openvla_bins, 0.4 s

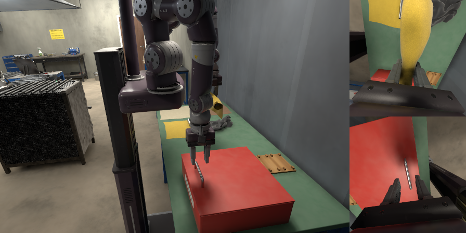R 92 158 727, 4 92 40, -99 8 -10, 40. L 200 -101 1078, 4 92 40, 99 -8 9, 33. Base. Camera 631, -4 -92 -40

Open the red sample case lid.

121 126 133 129 128 127 109 128 128 128 128 128 128 64 135 121 128
